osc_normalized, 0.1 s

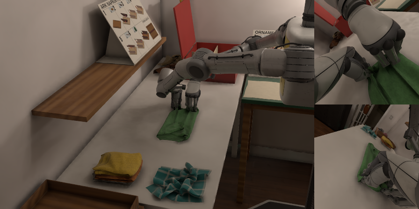R 535 -222 18, 1 11 -99, 5 99 11, 0, tips 16 37 135, 24 50 134, 6 51 135, -11 51 131. L 629 -230 17, 0 4 -100, 5 100 4, 0, tips 17 -42 134, 26 -56 136, 5 -51 135, -11 -52 132. Base. Camera 185 1414 888, 29 -85 -45, -95 -30 -4

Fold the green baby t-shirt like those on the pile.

[-0.003, 0.006, 0.022, -0.015, 0.005, 0.016, 1.00, 0.000, 0.000, 0.000, 0.000, 0.000, 0.000, 0.000, 0.000, 0.000, 0.000, 0.000, 0.000, 0.002, 0.012, 0.018, 0.000, 0.000, 0.000, 1.00, 0.000, 0.000, 0.000, 0.000, 0.000, 0.000, 0.000, 0.000, 0.000, 0.000, 0.000, 0.000, 0.000, 0.000, 0.000]
